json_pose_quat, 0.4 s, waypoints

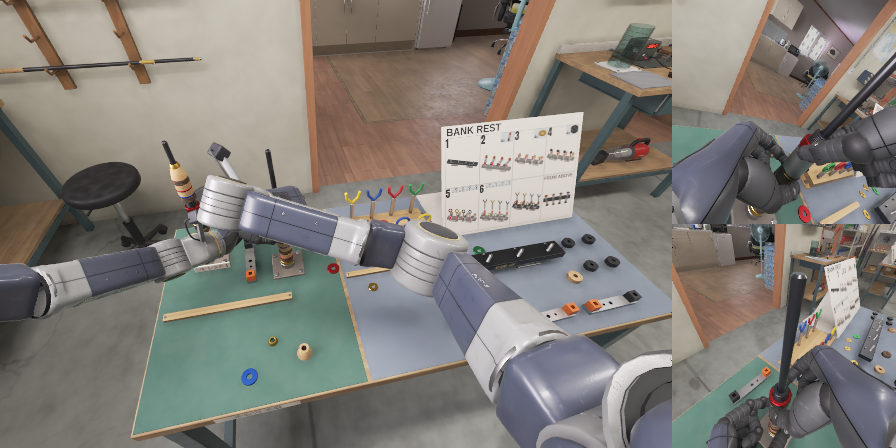R 615 4 188, 47 18 -86, 36 -93 0, 15, tips 14 26 124, 15 68 126, 7 45 63, -10 43 56, -22 42 51. L 619 10 128, -9 -92 -38, -100 10 0, 14, tips 16 -26 124, 15 -65 126, 6 -45 63, -10 -43 56, -22 -42 50. Base. Head -12 45. Camera 114 -16 646, 69 -15 -71, -21 -98 0
{"right": {"position": [0.615, 0.004, 0.188], "rotation": [0.048, -0.949, -0.175, -0.259], "gripper": 0.015, "thumb": [0.014, 0.026, 0.124], "index": [0.015, 0.068, 0.126], "middle": [0.007, 0.045, 0.063], "ring": [-0.010, 0.043, 0.056], "little": [-0.022, 0.042, 0.051]}, "left": {"position": [0.619, 0.010, 0.128], "rotation": [0.414, 0.557, -0.615, 0.374], "gripper": 0.014, "thumb": [0.016, -0.026, 0.124], "index": [0.015, -0.065, 0.126], "middle": [0.006, -0.045, 0.063], "ring": [-0.010, -0.043, 0.056], "little": [-0.022, -0.042, 0.050]}, "base": [0.000, 0.000, 0.000], "head": [-0.208, 0.787]}

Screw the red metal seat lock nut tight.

{"right": {"position": [0.617, 0.003, 0.188], "rotation": [0.120, -0.853, -0.452, -0.229], "gripper": 0.020, "thumb": [0.014, 0.022, 0.124], "index": [0.015, 0.069, 0.126], "little": [-0.021, 0.042, 0.051]}, "left": {"position": [0.618, 0.010, 0.127], "rotation": [0.415, 0.558, -0.614, 0.373], "gripper": 0.000, "thumb": [0.018, -0.040, 0.121], "index": [0.018, -0.048, 0.121], "ring": [-0.010, -0.043, 0.055]}, "base": [0.000, 0.000, -0.001]}
